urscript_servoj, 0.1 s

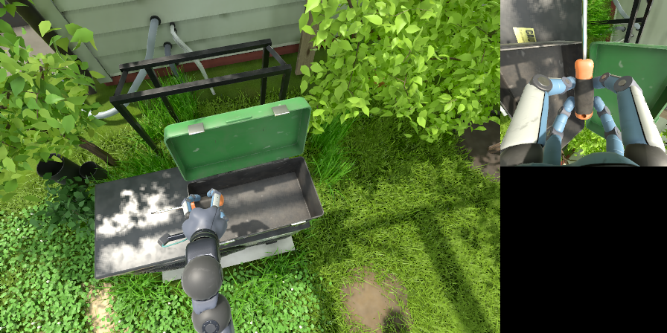R joints -22 -9 129 0 -76 43, 372 151 760, 64 26 -72, 75 -43 51, 37, tips 0 -26 146, 26 1 146, 3 27 146, -26 -2 145. Torso joints 254. Base. Camera 255 10 1397, 36 6 -93, 17 -99 0
servoj([-0.3863, -0.1651, 2.2481, -0.0028, -1.3184, 0.7471])
rq_move(192)
set_thumb([0.000, -0.026, 0.146])
set_index([0.026, 0.001, 0.146])
set_middle([0.003, 0.027, 0.146])
set_ring([-0.026, -0.002, 0.145])
set_torso([0.254])
set_base([0.000, 0.000, 0.0000])

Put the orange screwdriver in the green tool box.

servoj([-0.1963, -0.1417, 2.1937, -0.1298, -1.3037, 0.6946])
rq_move(218)
set_thumb([0.001, -0.007, 0.136])
set_index([-0.003, -0.014, 0.129])
set_middle([-0.009, -0.001, 0.131])
set_ring([0.000, 0.013, 0.131])
